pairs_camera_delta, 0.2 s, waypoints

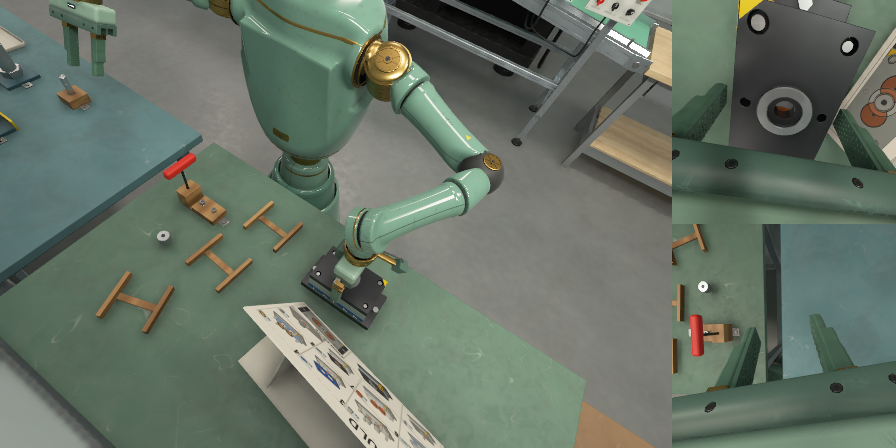R -527 -335 715, -31 82 48, -91 -40 10, 51. L 31 123 781, -13 54 83, -55 66 -52, 108. Base. Camera 798, 14 -54 -83

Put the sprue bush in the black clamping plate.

R: position x=+0 y=+0 z=+0 | L: position x=-4 y=-11 z=-13 rotation rx=-0.3 ry=+1.1 rz=+1.3 grip=-17 | base forward=+0 left=+0 turn_left=+0.0
